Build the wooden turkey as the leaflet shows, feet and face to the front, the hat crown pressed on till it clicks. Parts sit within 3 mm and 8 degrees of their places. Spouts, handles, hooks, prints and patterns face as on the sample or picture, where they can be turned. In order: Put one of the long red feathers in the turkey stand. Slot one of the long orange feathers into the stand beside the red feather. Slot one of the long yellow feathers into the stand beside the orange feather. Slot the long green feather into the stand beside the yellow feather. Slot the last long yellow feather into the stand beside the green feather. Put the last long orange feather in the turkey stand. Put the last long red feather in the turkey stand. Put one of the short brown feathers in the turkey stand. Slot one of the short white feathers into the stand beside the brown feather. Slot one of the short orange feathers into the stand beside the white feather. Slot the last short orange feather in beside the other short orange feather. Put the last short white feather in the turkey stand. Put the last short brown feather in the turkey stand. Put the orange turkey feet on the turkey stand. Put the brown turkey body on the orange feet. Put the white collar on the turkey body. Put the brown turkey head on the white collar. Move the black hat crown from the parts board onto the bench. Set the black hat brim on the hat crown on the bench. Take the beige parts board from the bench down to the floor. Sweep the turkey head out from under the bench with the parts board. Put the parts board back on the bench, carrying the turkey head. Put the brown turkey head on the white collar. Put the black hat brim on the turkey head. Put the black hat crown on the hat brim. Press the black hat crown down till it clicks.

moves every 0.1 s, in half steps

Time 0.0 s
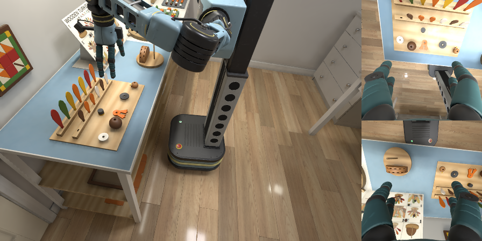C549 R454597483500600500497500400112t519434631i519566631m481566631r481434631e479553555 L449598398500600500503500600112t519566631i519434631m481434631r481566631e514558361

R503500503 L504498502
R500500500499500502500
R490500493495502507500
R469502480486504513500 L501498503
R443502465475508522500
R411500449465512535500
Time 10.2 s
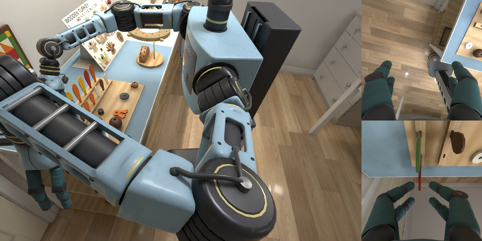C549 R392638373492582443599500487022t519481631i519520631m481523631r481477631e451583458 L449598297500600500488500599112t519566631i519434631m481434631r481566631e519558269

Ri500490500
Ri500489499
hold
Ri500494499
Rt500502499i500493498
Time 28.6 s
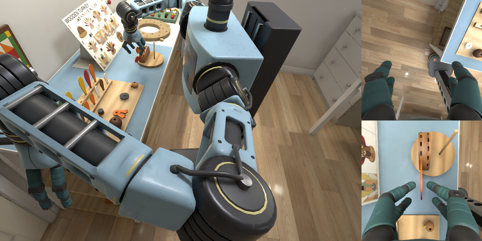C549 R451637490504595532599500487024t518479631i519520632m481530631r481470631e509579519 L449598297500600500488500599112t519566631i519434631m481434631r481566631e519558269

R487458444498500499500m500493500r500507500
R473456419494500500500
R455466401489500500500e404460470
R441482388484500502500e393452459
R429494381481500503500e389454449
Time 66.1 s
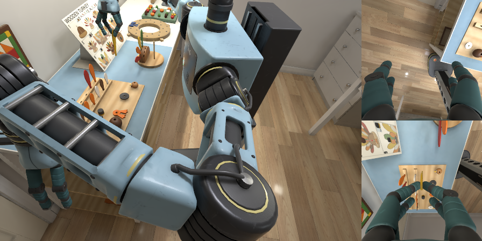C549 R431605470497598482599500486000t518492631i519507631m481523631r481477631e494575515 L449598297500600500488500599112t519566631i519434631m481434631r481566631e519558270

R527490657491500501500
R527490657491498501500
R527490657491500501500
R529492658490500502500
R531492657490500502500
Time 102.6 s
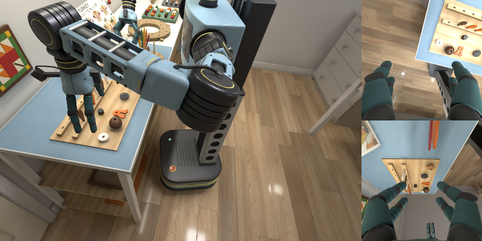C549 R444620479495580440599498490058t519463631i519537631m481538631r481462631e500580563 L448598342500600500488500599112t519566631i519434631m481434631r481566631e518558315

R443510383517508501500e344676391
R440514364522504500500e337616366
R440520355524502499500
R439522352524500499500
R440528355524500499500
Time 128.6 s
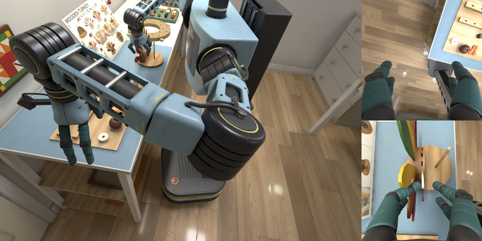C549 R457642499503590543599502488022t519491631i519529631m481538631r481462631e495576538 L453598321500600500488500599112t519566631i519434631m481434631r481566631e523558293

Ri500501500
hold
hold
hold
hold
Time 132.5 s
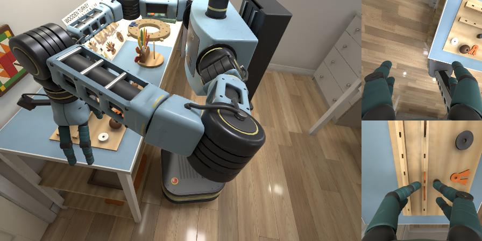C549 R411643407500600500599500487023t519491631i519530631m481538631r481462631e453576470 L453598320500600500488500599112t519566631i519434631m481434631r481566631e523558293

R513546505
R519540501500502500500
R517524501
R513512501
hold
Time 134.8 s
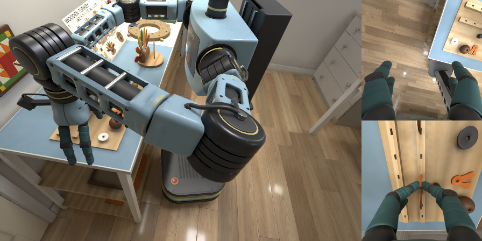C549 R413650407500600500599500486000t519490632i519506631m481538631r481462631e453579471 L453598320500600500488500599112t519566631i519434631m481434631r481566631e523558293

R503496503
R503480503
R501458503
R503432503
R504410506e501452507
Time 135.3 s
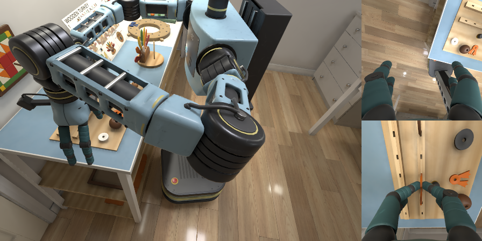C549 R413646407500600500599500486000t519492632i519507631m481538631r481462631e453577472 L452598320500600500488500599112t519566631i519434631m481434631r481566631e523558293

R506388516
R510376528
R519380553503500499500
R527396581
R540428606505500498500
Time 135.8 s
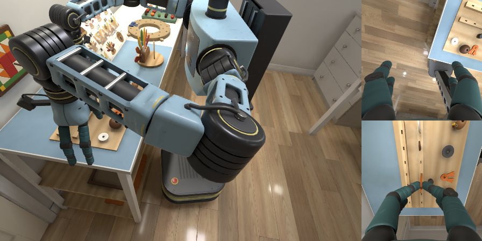C549 R415625412500600500599501486000t519492632i519507631m481538631r481462631e454565480 L453598320500600500488500599112t519566631i519434631m481434631r481566631e523558293

R550456623508500497500
R563476629508498497500
R574484629508500497500
R583486626508500497500
R587486624508500497500
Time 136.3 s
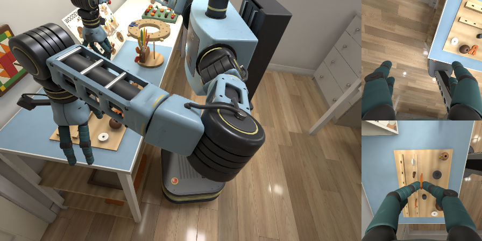C549 R427617437500600505599501486000t519492632i519507631m481538631r481462631e461562503 L452598320500600500488500599112t519566631i519434631m481434631r481566631e523558293

R592486621510500498500
R594484618510500498500
R594486618510500498500
R593486620508500497500e591514593
R587488622509500495500
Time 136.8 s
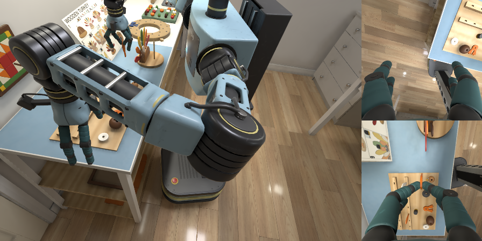C549 R442614458500600509599501486000t519492631i519507631m481538631r481462631e476563525 L453598320500600500488500599112t519566631i519434631m481434631r481566631e523558293

R581490626509500495500
R573494631509500495500
R560498636510500498500
R540506641510500498500
R522516642510500498500
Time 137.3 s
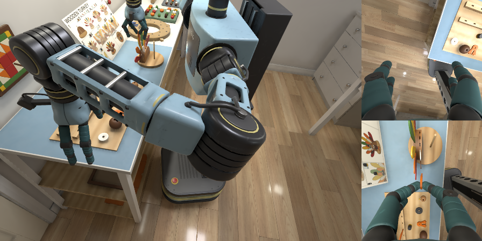C549 R457612486501599514599501487000t519492631i519507631m481538631r481462631e499571540 L453598321500600500488500599112t519566631i519434631m481434631r481566631e523557293

R509534632508500497500
R505552617508500497500
R503566586
R503570555
R504568532e529522499
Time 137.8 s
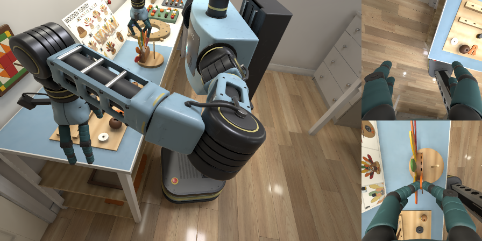C549 R458622507503598517599499487000t519492631i519507631m481538631r481462631e516579543 L453598321500600500488500599112t519566631i519434631m481434631r481566631e523557293

R503560519e519516501
R504540510
hold
hold
R502502501
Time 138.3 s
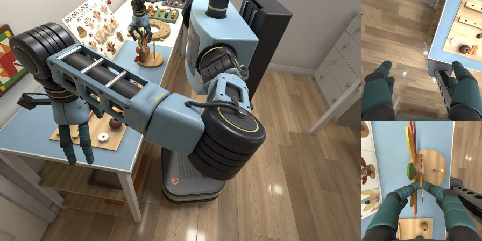C549 R458630509503598518599499487000t519492631i519507631m481538631r481462631e518581544 L453598321500600500488500599112t519566631i519434631m481434631r481566631e523557293

hold
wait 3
R502498496
hold
hold
hold
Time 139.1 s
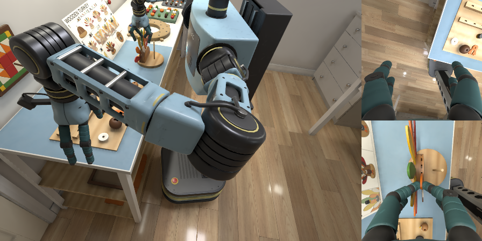C549 R458630509503598518599500487000t519492631i519507631m481538631r481462631e518581544 L453598321500600500488500599112t519566631i519434631m481434631r481566631e523557293

hold
R502500501
R506502502500500504500
R507506503501498507500
R507510503
R506512502
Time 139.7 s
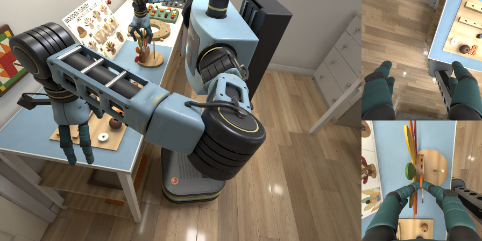C549 R458631509500598519599502487000t519492631i519507631m481538631r481462631e520582544 L453598321500600500488500599112t519566631i519434631m481434631r481566631e523557293

R503514503
R501514503
R503514503
R503514503
R503514503
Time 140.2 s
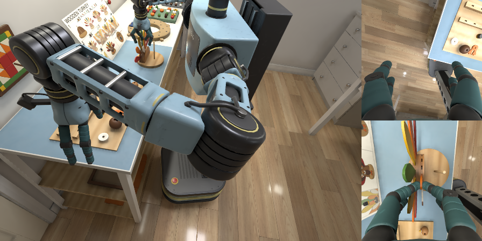C549 R458634510500598519599502488000t519492631i519507631m481538631r481462631e521582544 L453598321500600500488500599112t519566631i519434631m481434631r481566631e523557293

R503514503
R503514503
R503512503
R501508503
hold
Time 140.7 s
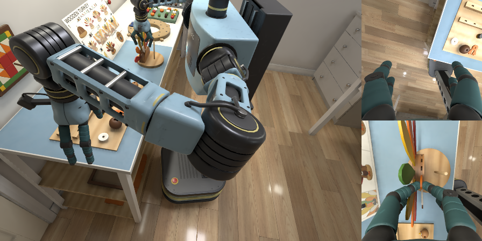C549 R459636510500598519599502487000t519492631i519507631m481538631r481462631e521582544 L453598321500600500488500599112t519566631i519434631m481434631r481566631e523557293

R502502501
hold
hold
Rt500498499i500509499
Rt500496499i500507499
Rt500495499i500507499
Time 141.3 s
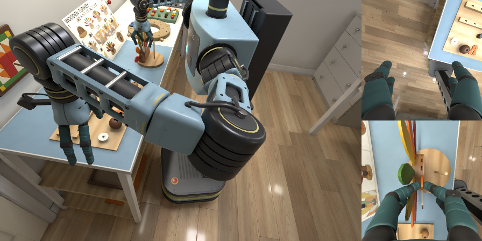C549 R459636510500598519599503488005t519490631i519512630m481538631r481462631e521582544 L453598321500600500488500599112t519566631i519434631m481434631r481566631e523557293

Rt500498500i500509499
Rt500501501i500512501
Rt500502501i500514501
Rt500502500i500511501
hold
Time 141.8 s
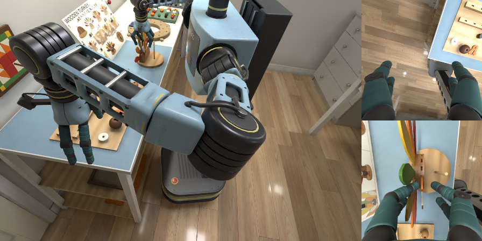C549 R459636510500598519599503487020t519489631i519525631m481538631r481462631e522582544 L453598321500600500488500599112t519566631i519434631m481434631r481566631e523557293

Rt500501500
hold
hold
R502478496
R501456492
R499432487
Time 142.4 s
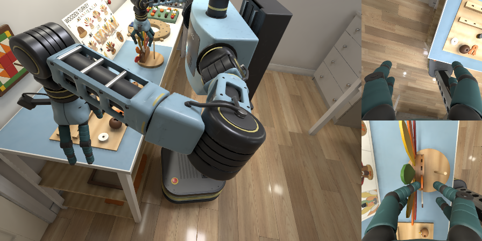C549 R458634510500598519599503487023t519490631i519530631m481538631r481462631e521582544 L453598321500600500488500599112t519566631i519434631m481434631r481566631e523557293

R499422482
R494422469
R486430451498500499500
R472450423497500501500
R457472395496500500500
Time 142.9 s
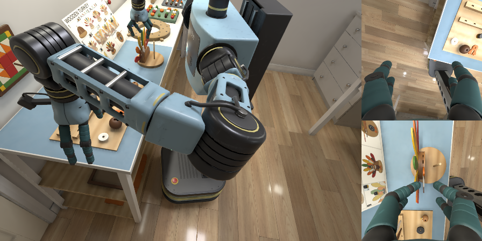C549 R456620503499598519599503487023t519490631i519530631m481538631r481462631e513578543 L453598321500600500488500599112t519566631i519434631m481434631r481566631e523557293

R450496377494500500500
R445510368492500499500e367448450
R444520366491500501500
R444524366491502501500
R444528366
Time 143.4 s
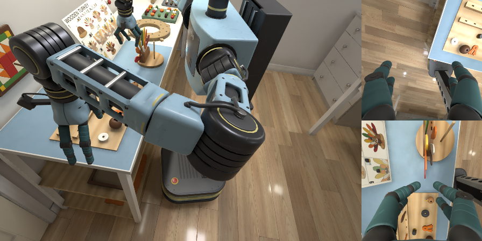C549 R446621481500599515599502487023t519490631i519530631m481538631r481462631e487569534 L452598321500600500488500599112t519566631i519434631m481434631r481566631e523558293

R444530366491500501500
R444534366490500502500
R443534367490500502500
R443536367490500502500e417498393
R443536367490500502500
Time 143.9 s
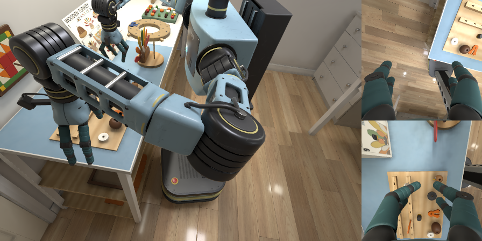C549 R434627452501599511599501486023t519490631i519530631m481538631r481462631e467566515 L452598320500600500488500599112t519566631i519434631m481434631r481566631e523558293

R443536367490500502500
R443534367
R442534369492500503500
R442532369492500503500
R442530369490500502500
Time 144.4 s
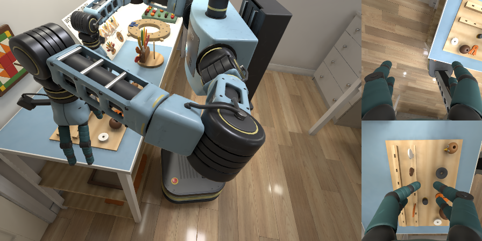C549 R422634426501600507599500486023t519490631i519530631m481538631r481462631e455569491 L452598320500600500488500599112t519566631i519434631m481434631r481566631e523558293

R443528367490500502500
R443526367490500502500
R446526375492500503500
R457526397492500503500
R469526424
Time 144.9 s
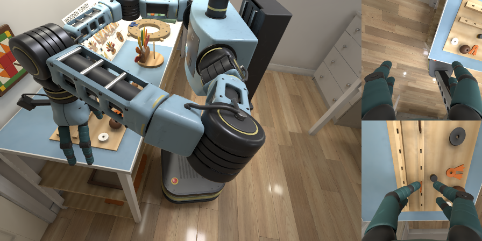C549 R412639402501600502599499486023t519490631i519530631m481538631r481462631e454575463 L452598320500600500488500599112t519566631i519434631m481434631r481566631e523558293

R481518457
R491512481
R495504496
hold
hold
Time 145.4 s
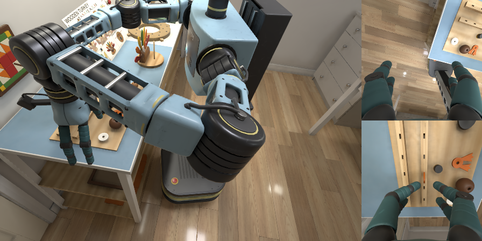C549 R409642395500600500599500486023t519490631i519530631m481538631r481462631e456578455 L453598320500600500488500599112t519566631i519434631m481434631r481566631e523558293

hold
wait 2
R502498505
hold
R500498504
hold
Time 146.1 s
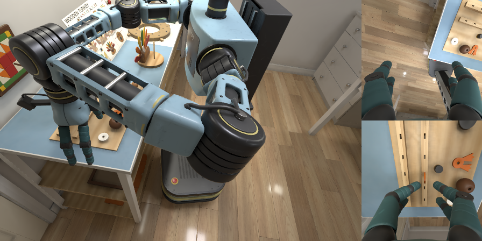C549 R409642395500600500599500486023t519490631i519530631m481538631r481462631e456578455 L453598320500600500488500599112t519566631i519434631m481434631r481566631e523558293

hold
R503500503
hold
hold
R506512502
R507524503
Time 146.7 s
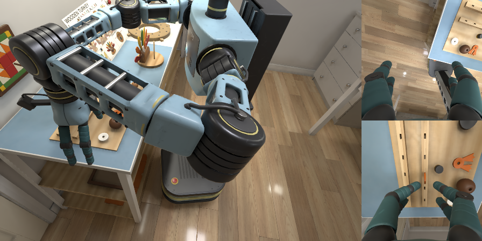C549 R409643395500600500599500486023t519490631i519530631m481538631r481462631e456578455 L453598320500600500488500599112t519566631i519434631m481434631r481566631e523558293

R510536502
R510540502
R513532501
R517524501
hold
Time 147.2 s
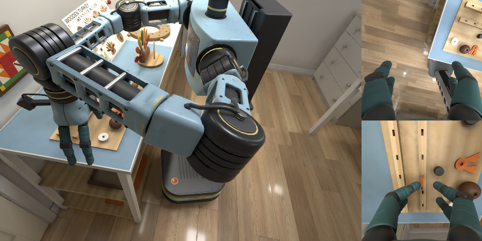C549 R411649395500600500599500486023t519490631i519530631m481538631r481462631e456581456 L453598320500600500488500599112t519566631i519434631m481434631r481566631e523558293

hold
hold
hold
Rt500503499i500491500
Ri500491502
Ri500491501
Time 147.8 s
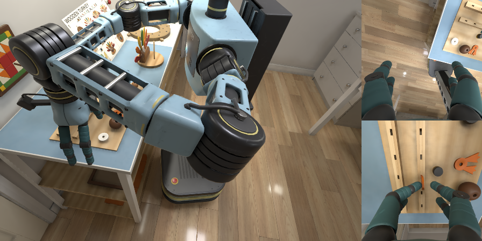C549 R411650394500600500599500486014t519493630i519523632m481538631r481462631e456581456 L453598320500600500488500599112t519566631i519434631m481434631r481566631e523558293

Rt500501500i500490500
Ri500488499
Ri500488498
Ri500491498
Ri500493499
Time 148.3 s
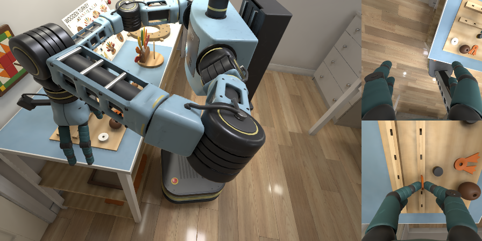C549 R411650394500600500599500486001t519493631i519511631m481538631r481462631e456581456 L453598320500600500488500599112t519566631i519434631m481434631r481566631e523558293

Ri500490498
Ri500488497
Rt500503499i500487496
Rt500505498i500487494
Rt500508497i500488493
Rt500511495i500491494
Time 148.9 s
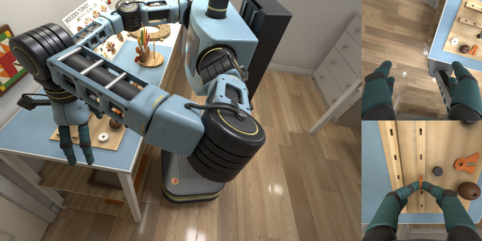C549 R411650395500600500599500486000t519491631i519506631m481538631r481462631e456581456 L453598320500600500488500599112t519566631i519434631m481434631r481566631e523558293

R503496503
R503478503
R505458504
R508434512
R514420528497500501500
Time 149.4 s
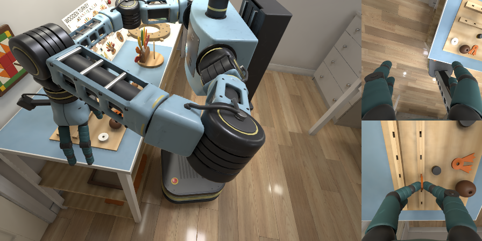C549 R412645395500600500599500486000t519493630i519508631m481538631r481462631e455579458 L453598320500600500488500599112t519566631i519434631m481434631r481566631e523558293

R529412556
R543416583496500500500
R557426607
R562436620494500498500
R566446626494498498500
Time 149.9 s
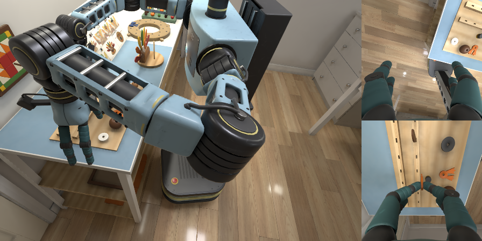C549 R419630410498600497599501486000t519493630i519508631m481538631r481462631e454569480 L453598320500600500488500599112t519566631i519434631m481434631r481566631e523558293

R567454630494498498500e535474647
R568460633496500498500
R567464635496500498500
R567466635496500498500
R567468635496500498500
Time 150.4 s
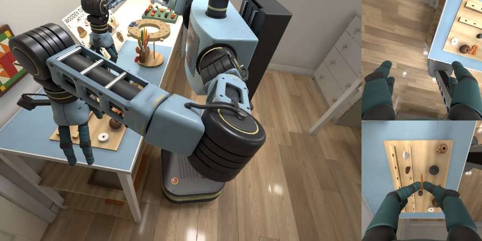C549 R431621435498600493599501487000t519493630i519508631m481538631r481462631e463566509 L453598320500600500488500599112t519566631i519434631m481434631r481566631e523558293

R565468634496500498500
R565470634494500498500
R564472636
R564474636496500498500
R564474636496498498500
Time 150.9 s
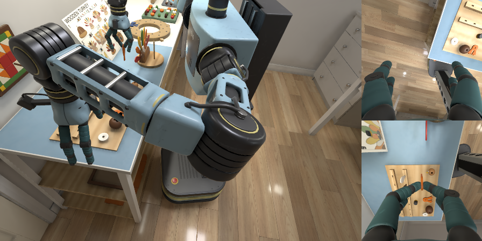C549 R443616461498599489599501486000t519493630i519508631m481538631r481462631e484569532 L453598320500600500488500599112t519566631i519434631m481434631r481566631e523558293

R562474635496500498500
R562474637496500498500
R559476638496500498500
R558478640496498498500e640548524
R554480640496498500500e627550513
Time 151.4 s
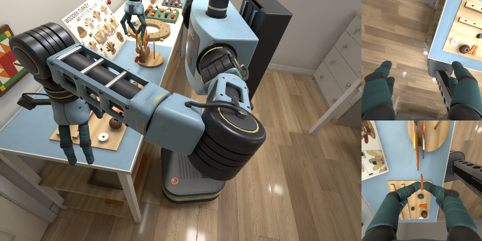C549 R455611487497599486599501487000t519493630i519508631m481538631r481462631e512576543 L453598321500600500488500599112t519566631i519434631m481434631r481566631e523557293

R548484642496500500500
R540490643494500500500
R525502645e581518493
R510518641496500498500e561496493
R500546617498500499500e546488493
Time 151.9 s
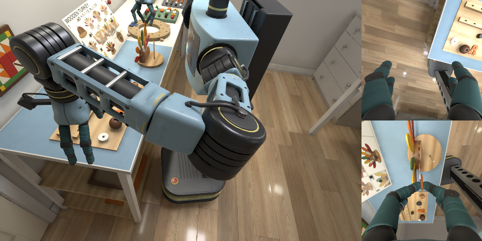C549 R461609512497598481599501487000t519493630i519508631m481538631r481462631e531583543 L453598321500600500488500599112t519566631i519434631m481434631r481566631e523558293

R494568586
R495580548
R499580519
R500572500
R500562494
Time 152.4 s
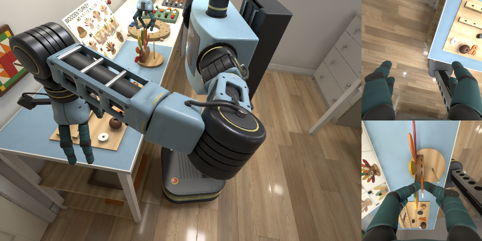C549 R460623525498598481599500487000t519493630i519508631m481538631r481462631e536582542 L452598321500600500488500599112t519566631i519434631m481434631r481566631e523557293

R500542494
R502522496
hold
hold
hold
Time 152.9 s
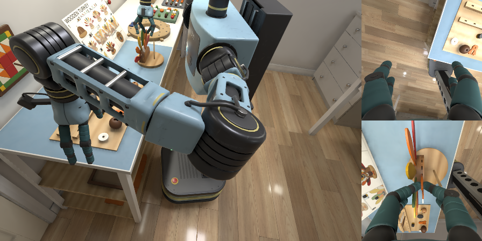C549 R460629524497598481599500487000t519493630i519508631m481538631r481462631e537581542 L453598321500600500488500599112t519566631i519434631m481434631r481566631e523557293

hold
hold
R503498499
R503498497
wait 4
R503502499
R503502497
R503506497
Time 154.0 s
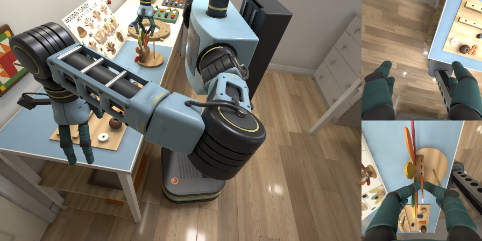C549 R460629523497598481599500487000t519493630i519508631m481538631r481462631e537581542 L453598321500600500488500599112t519566631i519434631m481434631r481566631e523557293

R502510496
R502512496
R502514496
R502514496
R502514496
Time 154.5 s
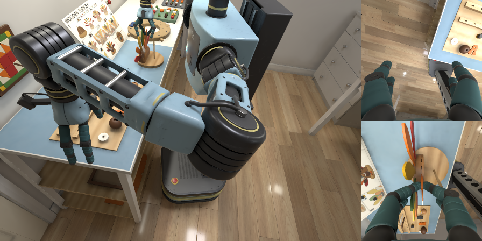C549 R460631523497598481599500487000t519493630i519508631m481538631r481462631e537581542 L453598321500600500488500599112t519566631i519434631m481434631r481566631e523557293

R502514496e500506500
R502514496e500506500
R502512496e500506500
R502512496
hold
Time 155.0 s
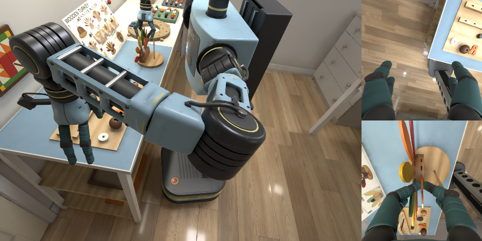C549 R460634522497598481599500487000t519493630i519508631m481538631r481462631e537582542 L453598321500600500488500599112t519566631i519434631m481434631r481566631e523558293

hold
hold
R502500501
hold
hold
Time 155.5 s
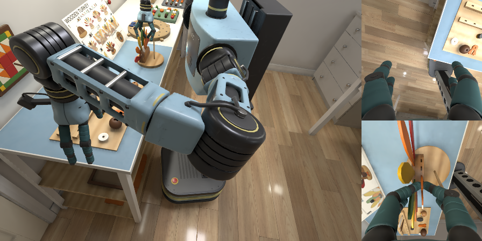C549 R460635522497598481599500487000t519493630i519508631m481538631r481462631e537582542 L453598321500600500488500599112t519566631i519434631m481434631r481566631e523558293

Rt500495501i500509500
Rt500492502i500507499
Rt500490502i500507499
Rt500497500i500509499
Rt500503500i500512501
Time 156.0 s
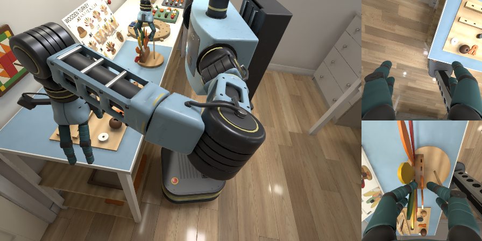C549 R460635522497598481599500487017t519485632i519518630m481538631r481462631e537582542 L453598321500600500488500599112t519566631i519434631m481434631r481566631e523558293

Rt500505499i500513501
hold
hold
Rt500501500
hold
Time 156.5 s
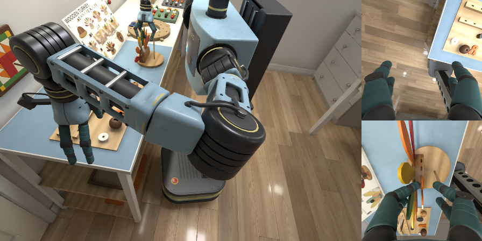C549 R460635522497598481599500487023t519490631i519529631m481538631r481462631e537582542 L453598321500600500488500599112t519566631i519434631m481434631r481566631e523558293

hold
hold
R503476503
R503454508
R503430512
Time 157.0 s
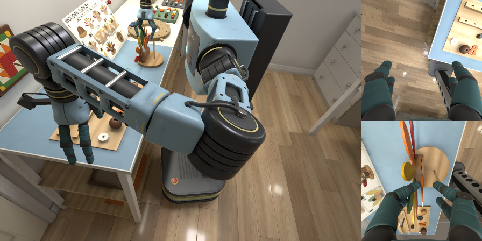C549 R460631523497598481599500487023t519490631i519529631m481538631r481462631e537582542 L452598321500600500488500599112t519566631i519434631m481434631r481566631e523558293

R502418512
R493418495
R481426473503500499500
R461444433
R444462400507500499500
